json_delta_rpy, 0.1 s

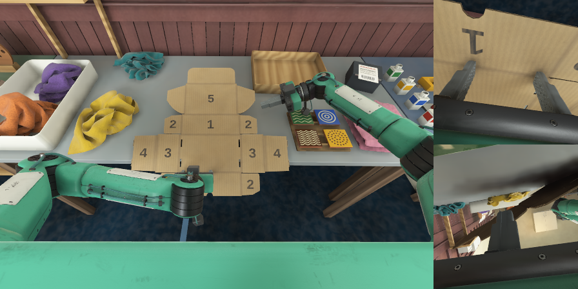R 685 -180 829, -6 93 -37, -100 -6 1, 0. L 430 66 759, 67 0 -75, 0 100 0, 80. Base. Head 0 54. Camera 128 -1 1343, 59 0 -81, 0 -100 0

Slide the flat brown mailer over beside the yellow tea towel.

{"right": {"position": {"x": -4.5, "y": 12.5, "z": -10.0}, "rotation": {"roll": -0.9, "pitch": -0.5, "yaw": -1.0}}}
